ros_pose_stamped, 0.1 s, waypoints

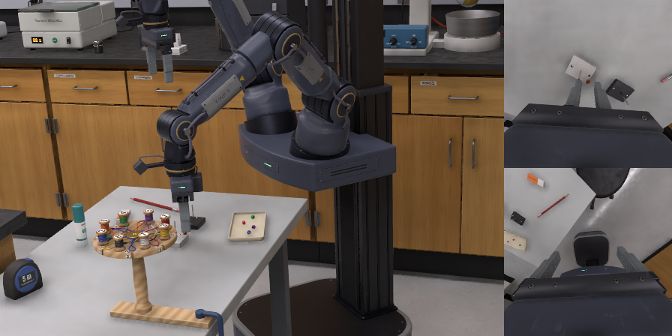R 446 12 1093, 0 0 -100, 0 -100 0, 110. L 552 396 837, 0 0 -100, -34 -94 0, 24. Camera 1132 2030 1552, -39 -86 -33, -90 44 -6
right_pose: {position: {x: 0.4458, y: 0.0123, z: 1.0933}, orientation: {x: 1.000, y: 0.001, z: -0.001, w: 0.001}}
right_gripper: {position: 0.1100}
left_pose: {position: {x: 0.5523, y: 0.3959, z: 0.8373}, orientation: {x: 0.985, y: -0.174, z: 0.000, w: 0.002}}
left_gripper: {position: 0.0240}

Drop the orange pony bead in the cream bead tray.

right_pose: {position: {x: 0.4455, y: 0.0121, z: 1.0931}, orientation: {x: 1.000, y: 0.001, z: -0.001, w: 0.001}}
left_pose: {position: {x: 0.5527, y: 0.3953, z: 0.8258}, orientation: {x: 0.985, y: -0.174, z: 0.001, w: 0.001}}
